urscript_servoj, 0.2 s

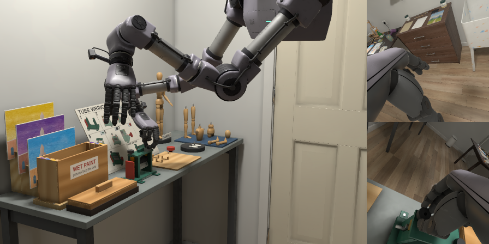R joints 16 26 63 52 -108 -134, 358 -426 126, 0 0 -100, -57 82 0, 18, tips 15 28 124, 22 62 126, 5 60 125, -11 40 63, -27 38 57. L joints 34 -12 91 131 108 -113, 597 198 373, 12 -2 -99, -13 -99 0, 96, tips 15 12 123, 26 -105 124, 5 -106 125, -16 -106 122, -40 -102 103. Torso joints 686. Base. Camera 760 1426 601, -28 -94 -20, -96 28 0
servoj([0.2754, 0.4606, 1.1029, 0.9008, -1.8927, -2.3429]) # right
rq_move(207) # right
set_thumb([0.015, 0.028, 0.124]) # right
set_index([0.022, 0.062, 0.126]) # right
set_middle([0.005, 0.060, 0.125]) # right
set_ring([-0.011, 0.040, 0.063]) # right
set_little([-0.027, 0.038, 0.057]) # right
servoj([0.5926, -0.2020, 1.5830, 2.2788, 1.8847, -1.9690]) # left
rq_move(0) # left
set_thumb([0.015, 0.012, 0.123]) # left
set_index([0.026, -0.105, 0.124]) # left
set_middle([0.005, -0.106, 0.125]) # left
set_ring([-0.016, -0.106, 0.122]) # left
set_little([-0.040, -0.102, 0.103]) # left
set_torso([0.686])
set_base([0.000, 0.000, 0.0000])

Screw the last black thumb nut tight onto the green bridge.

servoj([0.1811, 0.5407, 1.1916, 1.1109, -1.7309, -2.0467]) # right
rq_move(247) # right
set_thumb([0.017, 0.045, 0.119]) # right
set_index([0.021, 0.052, 0.123]) # right
set_middle([0.005, 0.054, 0.122]) # right
set_ring([-0.011, 0.040, 0.060]) # right
set_little([-0.027, 0.038, 0.056]) # right
servoj([0.5914, -0.2028, 1.5841, 2.2781, 1.8849, -1.9693]) # left
set_base([0.000, 0.000, -0.0003])
